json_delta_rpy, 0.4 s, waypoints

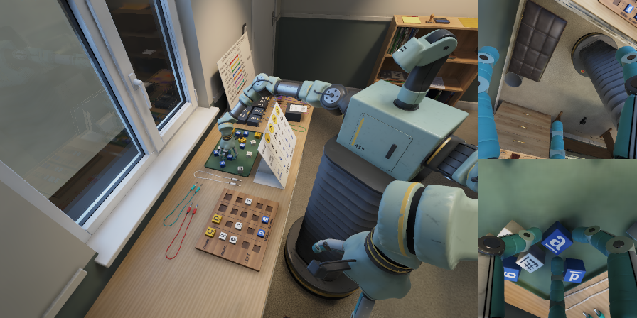R 307 -643 835, 0 0 -100, 62 78 0, 43, tips 0 -30 146, 26 15 147, -26 15 147. L 560 208 1352, 0 0 -100, 0 -100 0, 142, tips 0 82 147, 71 -41 147, -71 -41 147. Base. Camera 776 196 1820, -37 -58 -73, -81 59 -6

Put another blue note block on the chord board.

{"right": {"position": {"x": -0.3, "y": -0.2, "z": -4.7}, "rotation": {"roll": -0.1, "pitch": 0.0, "yaw": 0.0}, "grip": 0.26, "thumb": {"thumb_x": 0.0, "thumb_y": 5.0, "thumb_z": 0.0}, "index": {"index_x": -5.0, "index_y": -3.0, "index_z": 0.0}, "middle": {"middle_x": 5.0, "middle_y": -3.0, "middle_z": 0.0}}, "left": {"position": {"x": -0.5, "y": 0.1, "z": 0.4}, "rotation": {"roll": -0.1, "pitch": -0.1, "yaw": 0.0}}, "base": {"forward": 0.0, "left": 0.1, "turn_left": 0.0}}
